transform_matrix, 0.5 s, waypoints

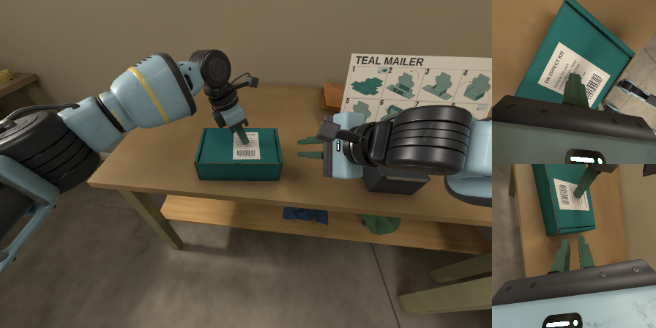R 529 -131 156, 64 44 -64, 70 2 71, 16. L 634 6 93, 0 -35 -94, -94 -32 11, 0. Base. Head 0 48. Camera 225 0 438, 67 0 -74, 0 -100 0
right matrix: -0.323 0.700 0.637 0.529 0.900 0.019 0.435 -0.131 0.292 0.714 -0.636 0.156; gripper: 0.016
left matrix: 0.338 -0.941 0.005 0.634 -0.882 -0.319 -0.346 0.006 0.327 0.113 -0.938 0.093; gripper: 0.000
base: 0.000 0.000 0.000
head: 0.001 0.836

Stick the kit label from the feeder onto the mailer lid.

right matrix: -0.322 0.702 0.635 0.530 0.900 0.020 0.435 -0.131 0.293 0.712 -0.638 0.156
left matrix: 0.339 -0.941 -0.002 0.598 -0.883 -0.318 -0.345 0.006 0.324 0.119 -0.939 0.099
